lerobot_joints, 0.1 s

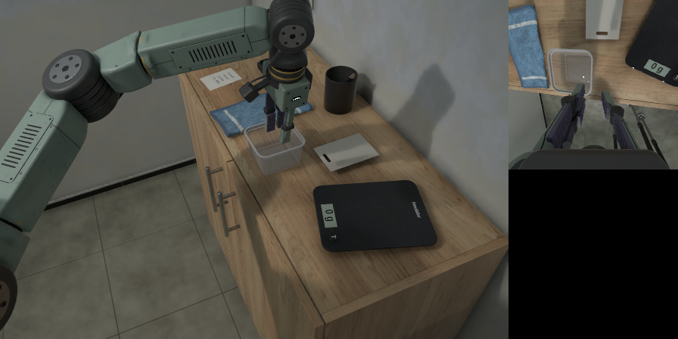R joints -8 107 82 75 84 106 156, 754 -268 153, 11 13 -99, -67 -72 -17, 28. Torso joints 584. Camera 120 -513 714, 64 31 -70, 39 -92 -6
{"j1.pos": -8.4, "j2.pos": 107.2, "j3.pos": 82.1, "j4.pos": 74.8, "j5.pos": 84.2, "j6.pos": 106.4, "j7.pos": 155.8, "grip.pos": 24, "t1.pos": 584.1}

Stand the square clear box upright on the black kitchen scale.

{"j1.pos": -8.6, "j2.pos": 105.3, "j3.pos": 83.9, "j4.pos": 75.0, "j5.pos": 86.8, "j6.pos": 103.6, "j7.pos": 158.8, "grip.pos": 24, "t1.pos": 584.2}
